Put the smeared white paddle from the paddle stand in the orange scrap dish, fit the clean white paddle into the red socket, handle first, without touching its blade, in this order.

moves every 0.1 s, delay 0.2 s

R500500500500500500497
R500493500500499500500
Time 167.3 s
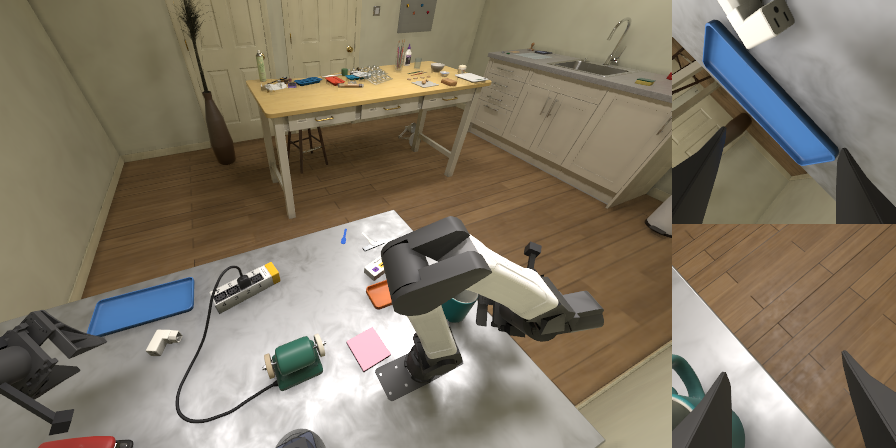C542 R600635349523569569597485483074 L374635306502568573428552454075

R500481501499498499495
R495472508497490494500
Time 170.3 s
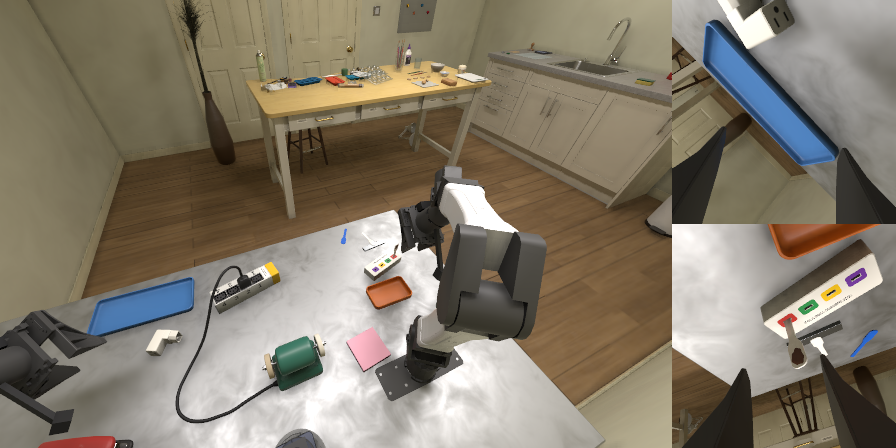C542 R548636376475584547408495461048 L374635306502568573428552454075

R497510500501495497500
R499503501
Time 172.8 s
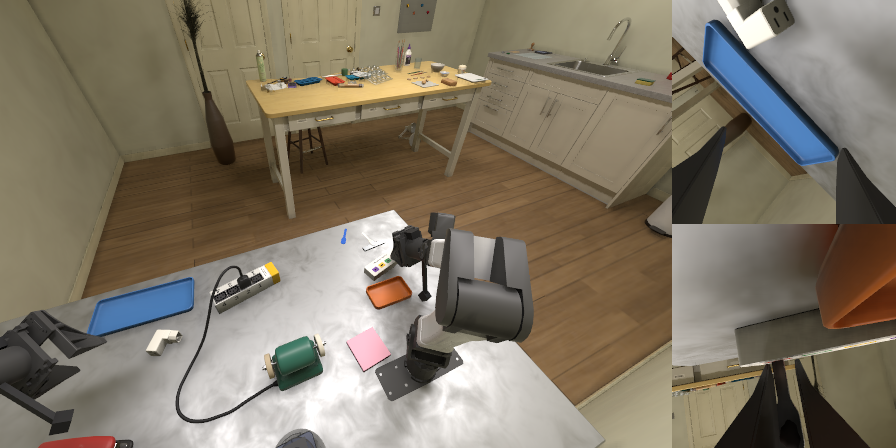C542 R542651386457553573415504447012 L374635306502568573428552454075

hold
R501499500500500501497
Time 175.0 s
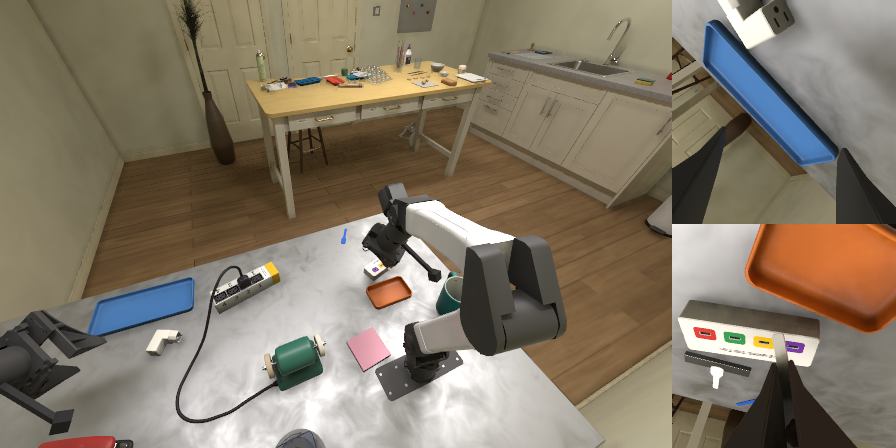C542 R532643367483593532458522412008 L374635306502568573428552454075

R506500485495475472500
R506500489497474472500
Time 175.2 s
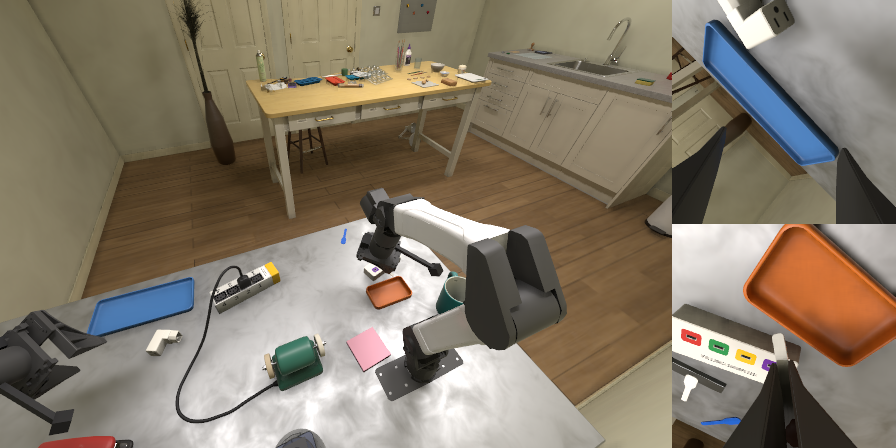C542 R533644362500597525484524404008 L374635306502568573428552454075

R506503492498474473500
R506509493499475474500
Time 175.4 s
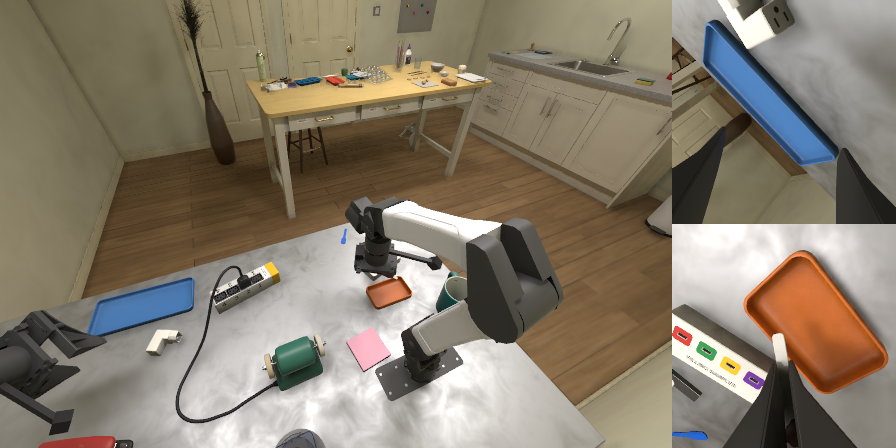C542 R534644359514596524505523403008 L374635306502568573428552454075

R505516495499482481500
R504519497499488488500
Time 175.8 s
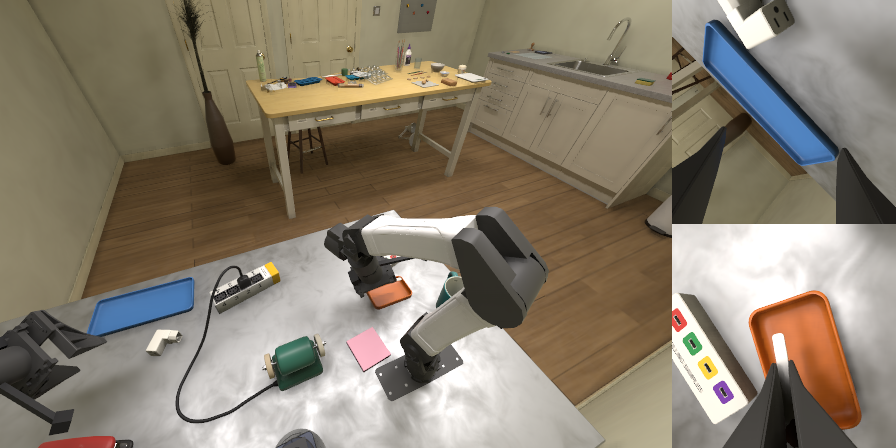C542 R535648357531591528533517407008 L374635306502568573428552454075

hold
R501501500500499499500
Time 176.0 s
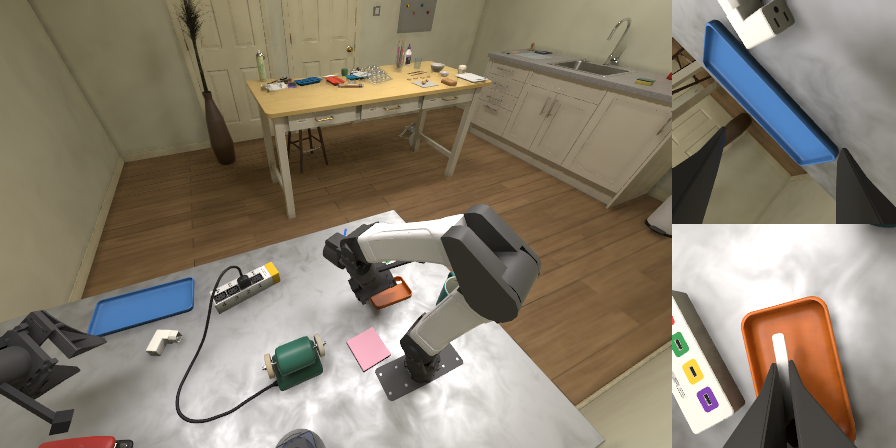C542 R535650357532590529536516408008 L374635306502568573428552454075

hold
R500502501
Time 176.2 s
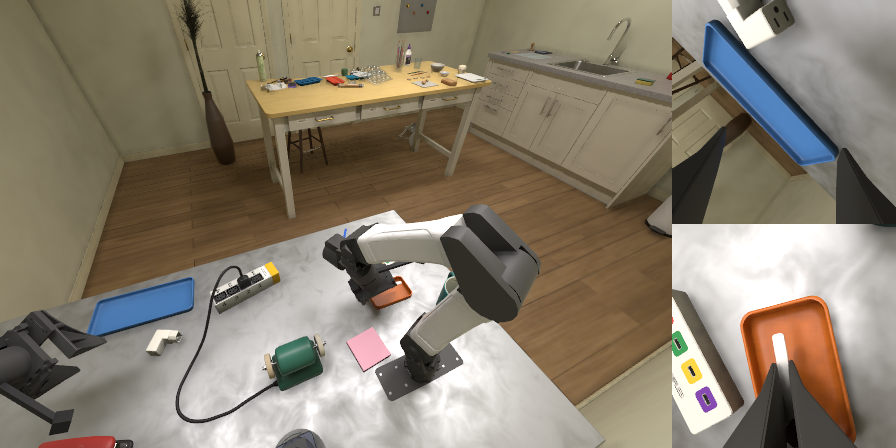C542 R536650357533590529536516408008 L374635306502568573428552454075

R501509502
R503517502
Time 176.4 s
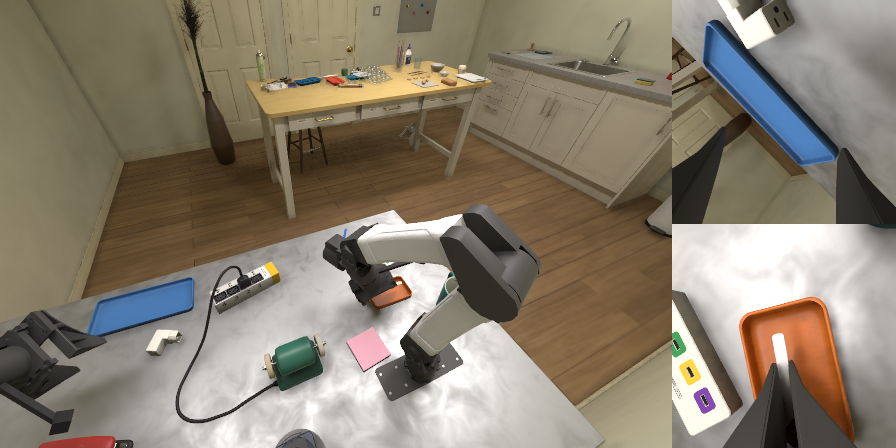C542 R536651357533590529536516408008 L374635306502568573428552454075

R504522502
R503521502500500499510
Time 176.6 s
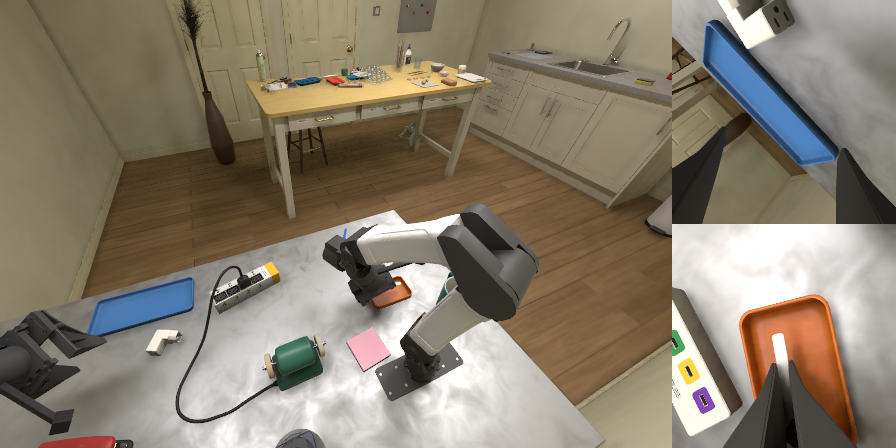C542 R536653357532590529536516408008 L374635306502568573428552454075

R502514502
hold
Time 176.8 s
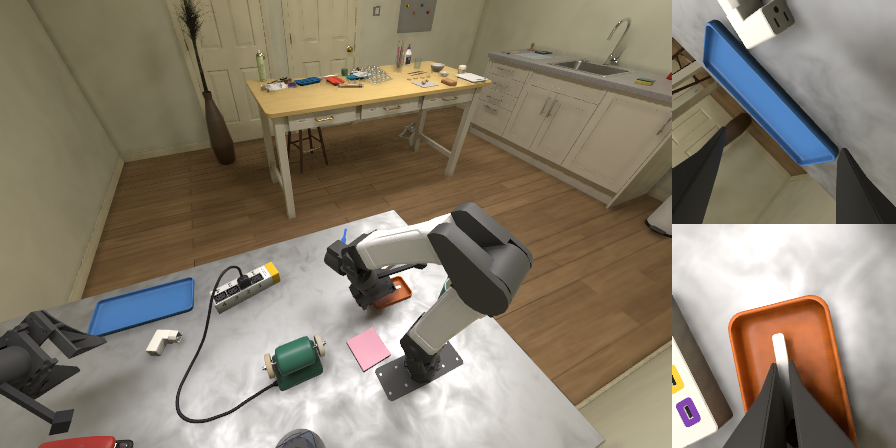C542 R536658358533590529536516408014 L374635306502568573428552454075

R501502500
hold
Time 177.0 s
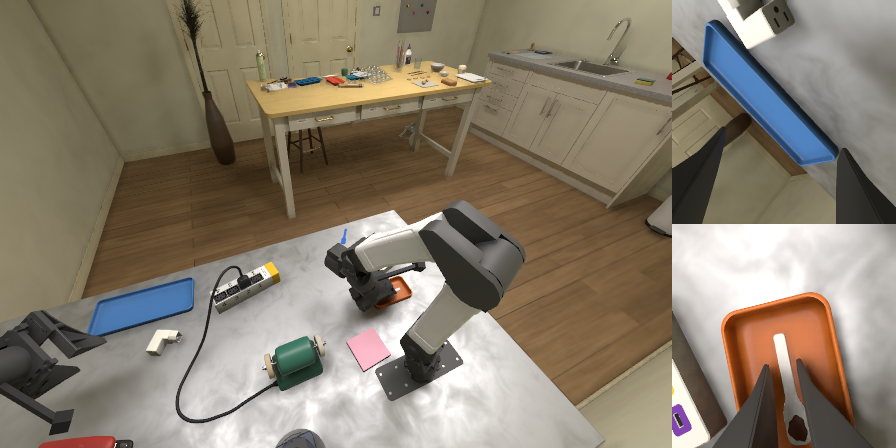C542 R536659358533590529537516408018 L374635306502568573428552454075

hold
R502494500
R501484501501502501504
R494475508502509507500
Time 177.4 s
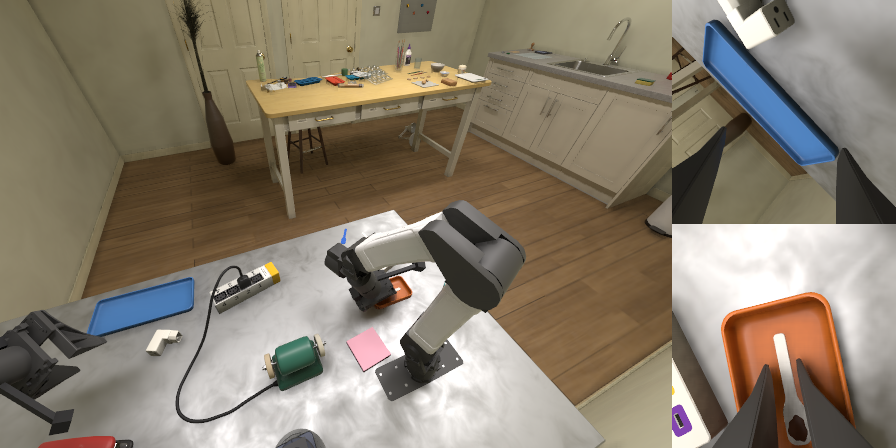C542 R537658358533590528537515408018 L374635306502568573428552454075

R486472516504517514507
R482476522504524520500
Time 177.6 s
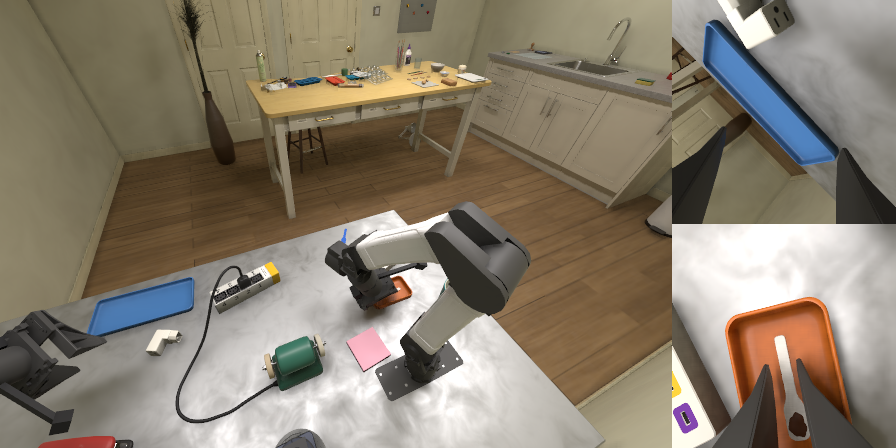C542 R536654359532591528532517407022 L374635306502568573428552454075

R482482525504529523500
R483488528504531524500
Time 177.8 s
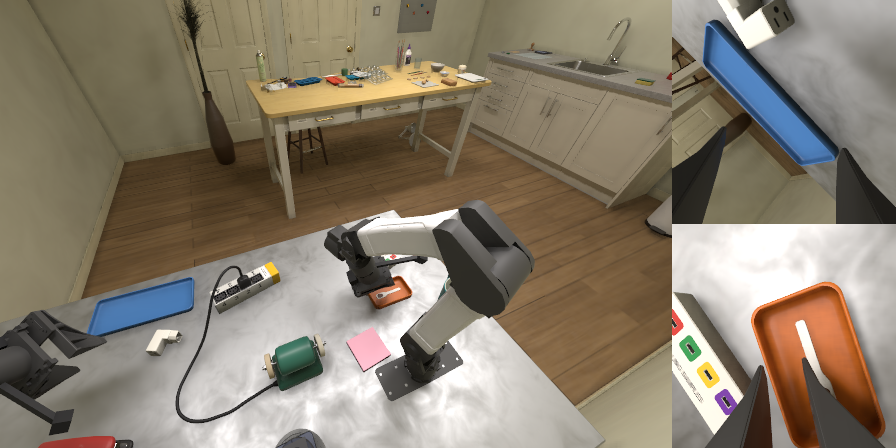C542 R532648365521594526509525404025 L374635306502568573428552454075

R484492531504531523504
R486494538504531524500
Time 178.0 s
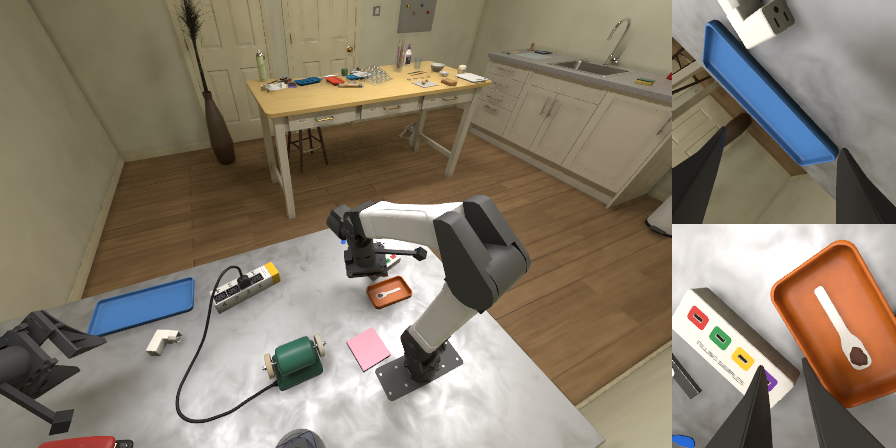C542 R528646370511596526484528405029 L374635306502568573428552454075

R489496545505531525500
R494496549506531525500
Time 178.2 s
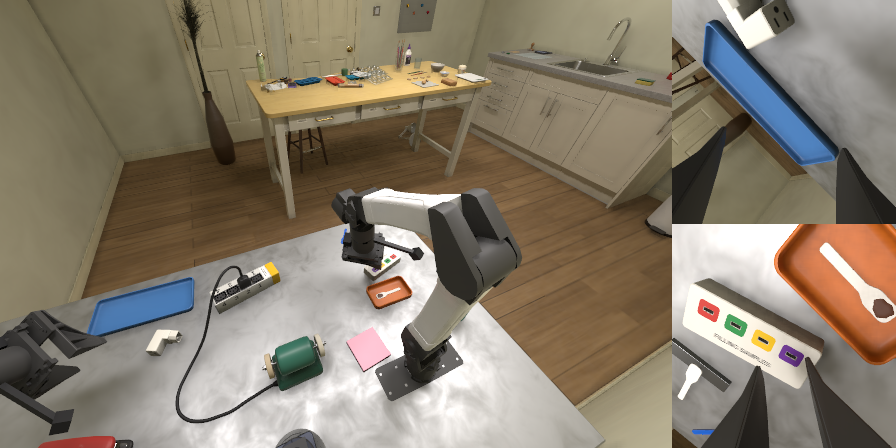C542 R526645378501596527460526412029 L374635306502568573428552454075

R497498553506530525500
R502503556506529526500
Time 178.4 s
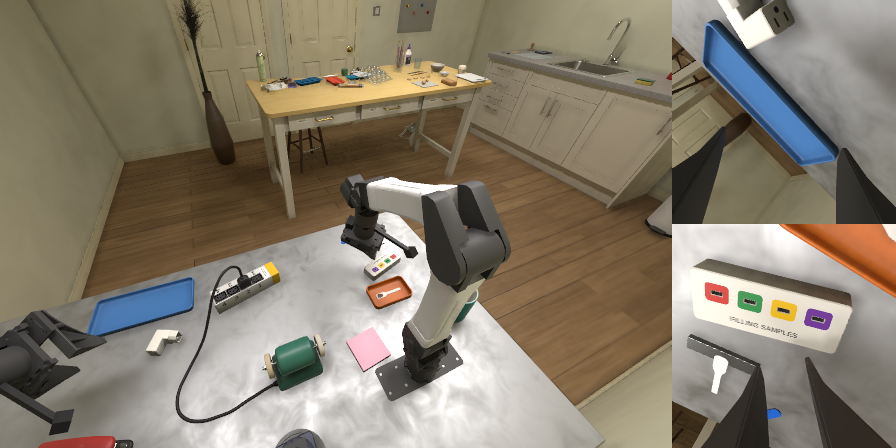C542 R525644385493595531444522420029 L374635306502568573428552454075

R506510556506527524500
R507516542505520518500
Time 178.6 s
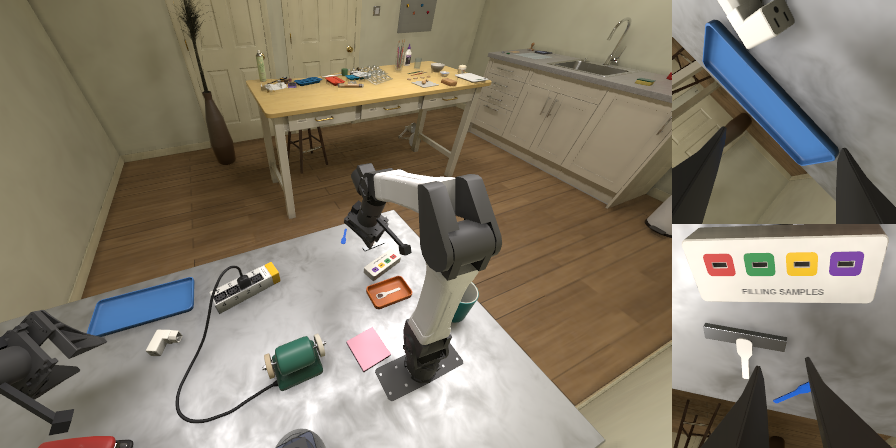C542 R525645396484591537426514434029 L374635306502568573428552454075

R504519526503512511500
R502513511
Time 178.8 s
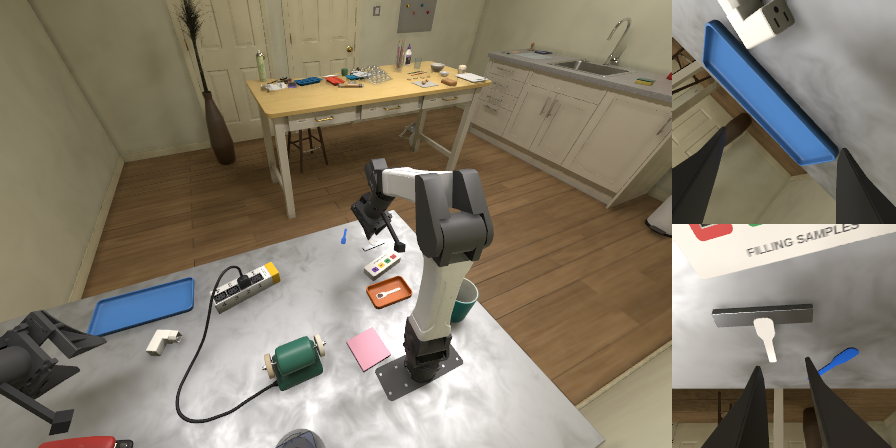C542 R526648405478587543416505446029 L374635306502568573428552454075

hold
R500504500
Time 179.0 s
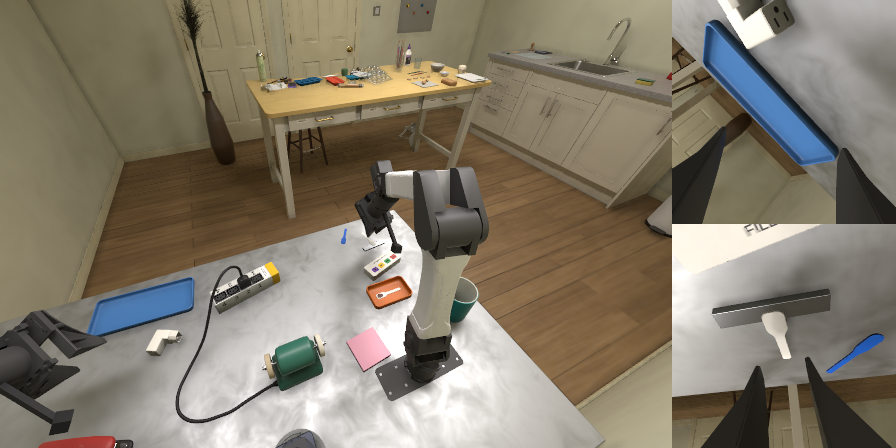C542 R527650408476586546414503450029 L374635306502568573428552454075

hold
R501504500500501501497
R499507504
